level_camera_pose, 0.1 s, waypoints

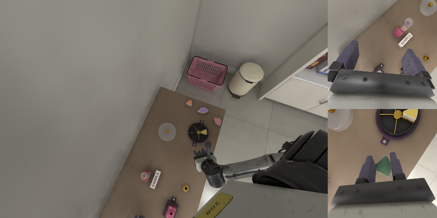R 186 851 80, -15 80 58, 97 0 25, 33. L -153 716 -196, -19 67 72, 97 0 26, 94. Base. Head -39 69. Camera 933, 0 93 36, 100 0 0
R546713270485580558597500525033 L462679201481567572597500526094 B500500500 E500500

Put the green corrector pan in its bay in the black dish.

R549712276500580560600499500028 L462679201481567572596499526094 E501500
